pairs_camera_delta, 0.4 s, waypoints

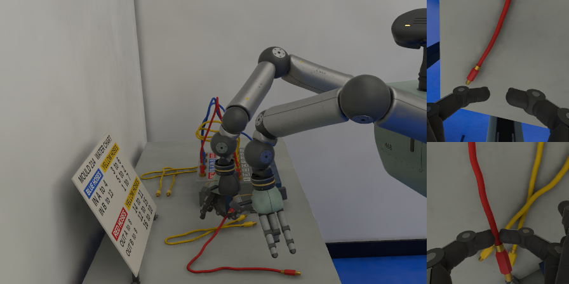R 42 227 1530, 5 95 30, -78 -15 60, 2, tips 0 -12 129, 23 78 145, 0 8 132, -23 87 142. L 153 251 1329, 17 95 26, -18 -23 96, 17, tips 0 18 129, 23 -103 129, 0 -16 131, -23 -101 131. Base. Camera 726, -5 -95 -30

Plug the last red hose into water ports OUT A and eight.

R: position x=+0 y=+0 z=+0 grip=-2 thumb thumb_x=+0 thumb_y=+8 thumb_z=-5 index index_x=+0 index_y=+0 index_z=+0 middle middle_x=+0 middle_y=-15 middle_z=-10 ring ring_x=+0 ring_y=+1 ring_z=-1 | L: position x=+9 y=+10 z=-34 rotation rx=+1.7 ry=+25.4 rz=+7.9 grip=+1 thumb thumb_x=+0 thumb_y=+0 thumb_z=+0 index index_x=+0 index_y=+1 index_z=+1 ring ring_x=+0 ring_y=-2 ring_z=-2 | base forward=+0 left=+0 turn_left=+0.0
